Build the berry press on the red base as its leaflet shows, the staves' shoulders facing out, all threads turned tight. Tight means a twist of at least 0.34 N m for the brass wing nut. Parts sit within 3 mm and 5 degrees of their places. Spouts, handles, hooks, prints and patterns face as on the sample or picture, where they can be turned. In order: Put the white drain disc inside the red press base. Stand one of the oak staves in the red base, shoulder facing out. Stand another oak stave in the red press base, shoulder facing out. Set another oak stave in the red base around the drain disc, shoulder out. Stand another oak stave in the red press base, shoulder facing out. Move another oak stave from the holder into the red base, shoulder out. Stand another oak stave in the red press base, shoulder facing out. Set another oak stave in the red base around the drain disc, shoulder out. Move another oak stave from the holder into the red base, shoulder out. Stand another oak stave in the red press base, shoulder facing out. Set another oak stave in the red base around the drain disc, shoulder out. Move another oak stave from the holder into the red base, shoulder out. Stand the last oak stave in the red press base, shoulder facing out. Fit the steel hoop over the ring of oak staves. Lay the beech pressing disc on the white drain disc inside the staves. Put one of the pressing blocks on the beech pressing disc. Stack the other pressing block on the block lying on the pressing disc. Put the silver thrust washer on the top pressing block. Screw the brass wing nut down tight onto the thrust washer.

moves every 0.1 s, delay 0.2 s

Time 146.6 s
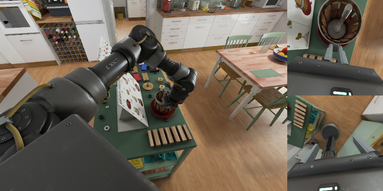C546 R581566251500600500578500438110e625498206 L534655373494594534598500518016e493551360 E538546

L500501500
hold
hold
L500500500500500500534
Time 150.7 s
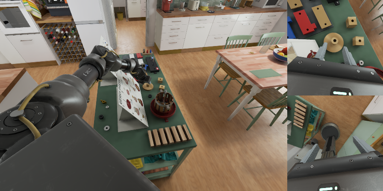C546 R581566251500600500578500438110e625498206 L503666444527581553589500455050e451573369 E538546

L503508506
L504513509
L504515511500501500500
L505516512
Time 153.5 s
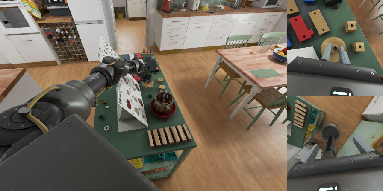C546 R581566251500600500578500438110e625498206 L506665450527581552588501453025e460583366 E538546

L506459462499506500500
L507459461499506500500
L507461461499506500500
L507461461499506500500
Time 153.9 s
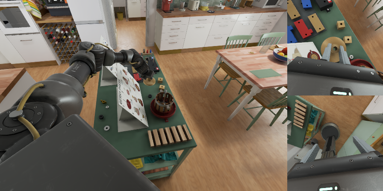C546 R581566251500600500578500438110e625498206 L508648437531581550584501446025e442568369 E538546

L507460461499507500500
L506461462499507500500
L506464464499506499500
L507471468500504499500
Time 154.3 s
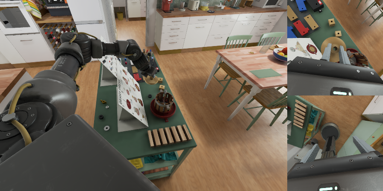C546 R581566251500600500578500438110e625498206 L511631421536581547579501439025e431558369 E538546

L509487474500503500500
L510501480499503500500
L509508488
L506509494
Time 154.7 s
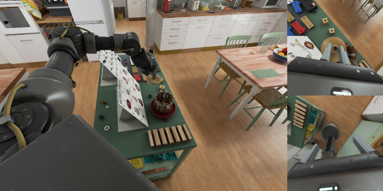C546 R581566251500600500578500438110e625498207 L514621409539580545575501434025e427553368 E538546

L502506498
L500502499
hold
hold
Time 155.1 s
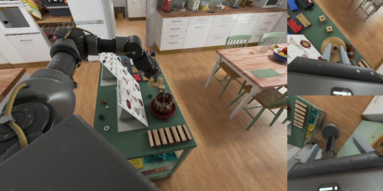C546 R581566251500600500578500438110e625498206 L516624406539581544574500433025e428554368 E538546

hold
L502500499
L507500494
L513500488
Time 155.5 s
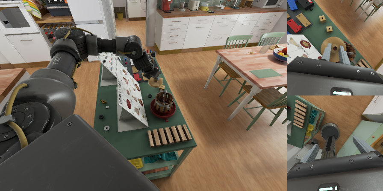C546 R581566251500600500578500438110e625498206 L516624406540581544574500433025e428554369 E538546

L518500483
L521500481
L521500481
L520500481e523495503
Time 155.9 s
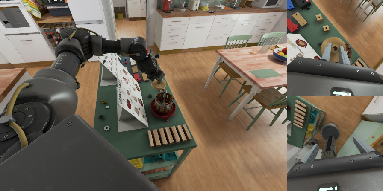C546 R581566251500600500578500438110e625498206 L522625401540581544574500433025e433555369 E538546

L518501483
L516502486
L509505492
L503507497
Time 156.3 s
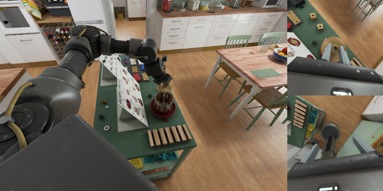C546 R581565251500600500578500438110e625498206 L530625393540581544574500433025e442553370 E538546

L500508499
L499508500
L499505500500500500500
hold
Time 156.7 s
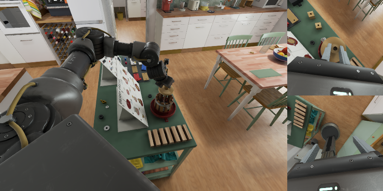C546 R581565251500600500578500438110e625498206 L532628392539581544574500433025e445555371 E538546

hold
hold
hold
L500508500
L500517500
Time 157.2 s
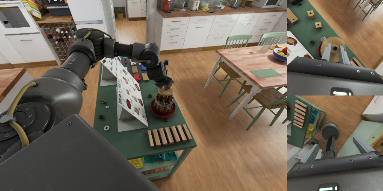C546 R581565251500600500578500438110e625498206 L532629392539581544574500433025e445556371 E538546

L500526500
L500530500
L500533500
L500533500
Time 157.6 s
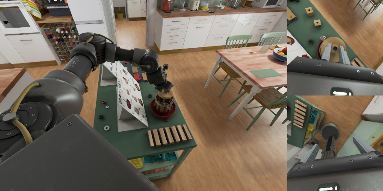C546 R581565251500600500578500438110e625498206 L532637392539581544574500433025e446560370 E538546

L499533500
L500533500e504518497
L500531499e504516497
L500527500e505514497
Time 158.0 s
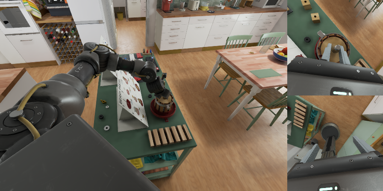C546 R581565251500600500578500438110e625498206 L532651392539581544575500433025e446569370 E538546

L499520500
L500513500
L500506500
hold
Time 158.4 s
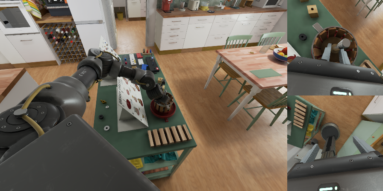C546 R581566251500600500578500438110e625498206 L532662392539581544574500433025e448575368 E538546

hold
hold
L500503500500500500514
hold
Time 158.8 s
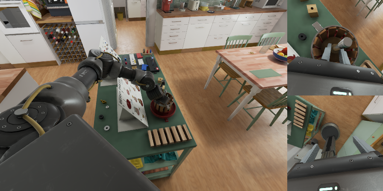C546 R581566251500600500578500438110e625498207 L532662392539581544575500433025e448576369 E538546

hold
hold
L500495499
L500487499
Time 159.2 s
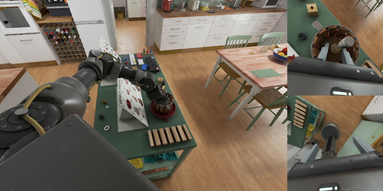C546 R581565251500600500578500438110e625498206 L532663392539581544575500433039e448576368 E538546

L500476499
L500467500
L500461500
L500459500
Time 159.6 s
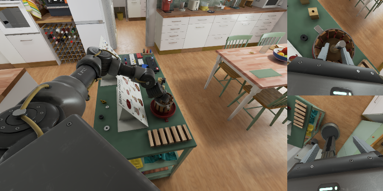C546 R581565251500600500578500438110e625498206 L532656392540581544574500433039e447573369 E538546

L500458500
L500458500
L500457500e500471502
L500456500
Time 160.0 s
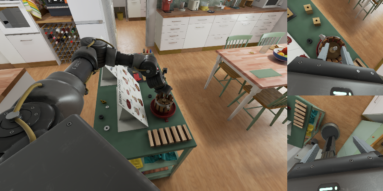C546 R581566251500600500578500438110e625498206 L532639392540581544574500433039e445564370 E538546

L501455500
L501456500
L500463500
L500473500
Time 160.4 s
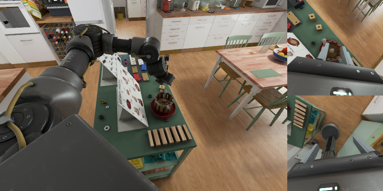C546 R581566251500600500578500438110e625498206 L532620392540580544575500433039e445552371 E538546

L500483500
hold
hold
hold
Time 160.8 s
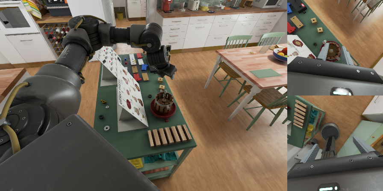C546 R581566251500600500578500438110e625498207 L532610392540581544575500433039e445545370 E538546

hold
hold
B499500494
B498500483
B497500469
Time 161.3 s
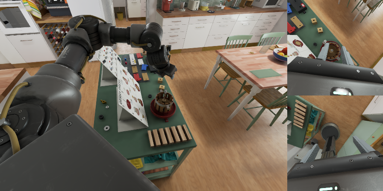C546 R581566251500600500578500438110e625498207 L532610392539581544575500433039e445545370 E538546

L502499498 B496500457
R502500497 B495500447
L503499498 B495500439
B494500432
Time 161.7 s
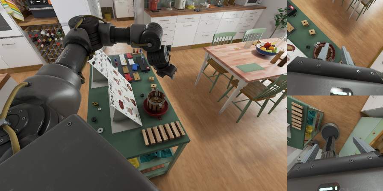C546 R581566251500600500578500438110e626498209 L532610392540581544574500433039e443545369 E538546

B493501427
R499500499 B492501423
L500499499 B492501422
B493501425
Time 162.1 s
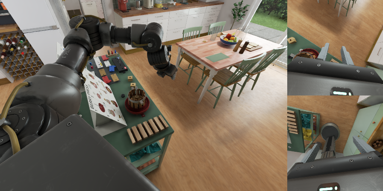C546 R581566251500600500578500438110e626498210 L532610392539581544575500433039e441545369 E538546

B493501427
B494500433
B494500440
L498500501 B495500448
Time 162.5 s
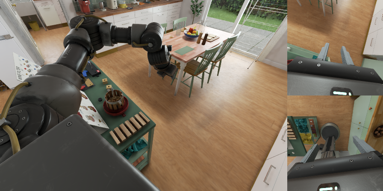C546 R581566251500600500578500438110e626498210 L533610392539581544575500433039e442545369 E538546

L498500500 B496500458
L498500500 B497500470
R500500502 L498500501 B498500482
B502500492
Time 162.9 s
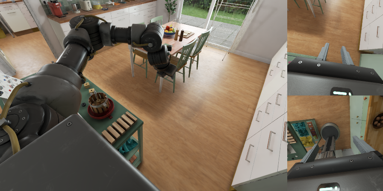C546 R581566251500600500578500438110e626498208 L532610392539581544575500433039e444545370 E538546

L498500502 B512500495
R499500502 L499501502 B527500490
R502501504 B541500483
B549499479
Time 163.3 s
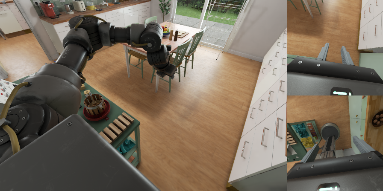C546 R581565252500600501578500438110e626498207 L532609392540580545575500433039e445545370 E538546

B552499477
L504501501 B548499480
L498498498 B537500486
L494496495 B521500491
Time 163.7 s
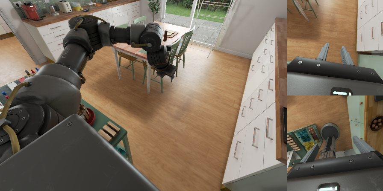C546 R580566251500600500578500438110e623498204 L532610391539581544575500433039e441545366 E538546

B508500498
B502500511
B504500527
L499500500 B508500541
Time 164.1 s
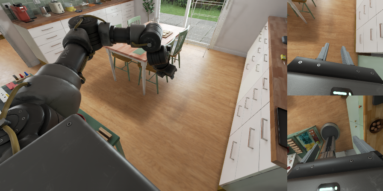C546 R580566251500600500578500438110e624498205 L531610391539581544575500433039e444545369 E538546

L502504506 B512500552
R503502509 L502505508 B514501561
R500500505 L499502504 B516501569
B516501572
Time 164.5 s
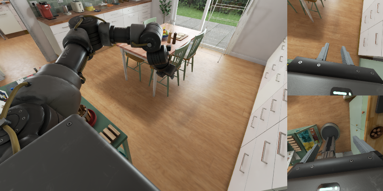C546 R581566251500600500578500438110e624498203 L532609392539581544575500433039e447545371 E538546

B516501573
B516501574
B516501571
B514501564
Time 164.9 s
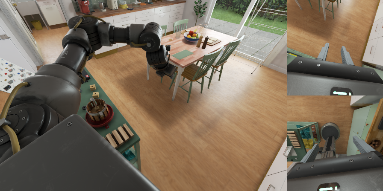C546 R581565252500600500578500438110e625498202 L531609392539581544575500433039e449545371 E538546

B512501555
B510501545
R498499497 B507500533
L500498497 B504500519
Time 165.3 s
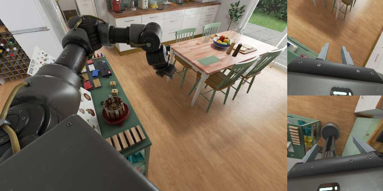C546 R580566252500600500578500438110e624498203 L531610392539581544575500433039e446545369 E538546

R501500497
R502501497 L504499498
hold
hold
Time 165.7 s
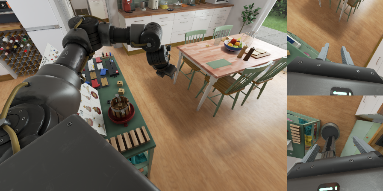C546 R581566252500600500578500438110e626498207 L532610392540581544574500433039e445545370 E538546

R499499501
hold
hold
hold
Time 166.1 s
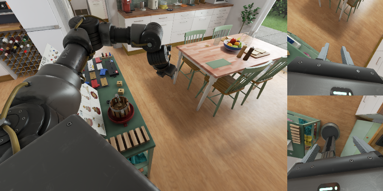C546 R581566252500600500578500438110e625498207 L532610392539581544575500433039e445545370 E538546

hold
L496503501500499500524
L489507504499498500500
L479513509498496501500
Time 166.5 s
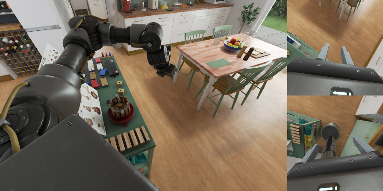C546 R581566252500600500578500438110e625498207 L532610392539581544575500433039e445545370 E538546

L471518512498494501500
L463523515498492501500
L458526517498491501500
L455528518498491501500
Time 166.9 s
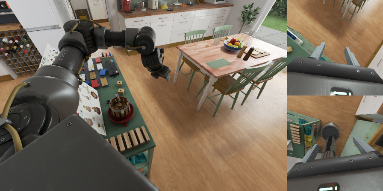C546 R581566251500600500578500438110e625498207 L522616396535582545579499439063e439548370 E538546

L454529518498490501500
L454529518498490501500
L455529518498490501500e473511492
L455528518498490501500e474509492
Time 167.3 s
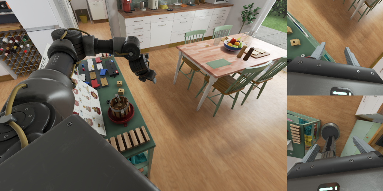C546 R581566252500600500578500438110e625498207 L503628403528584547587499451063e426555368 E538546

L455528518498490501500e475509492
L455528517499490501500e477511491
L455528518499490501500e479508492
L455528518499490500500
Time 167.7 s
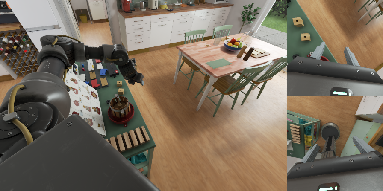C546 R581566251500600500578500438110e625498207 L484640411519586547593499464063e415559364 E538546

L454528518500490500500
L455528518500490501500
L456529518500490501500
L463531517500492501500
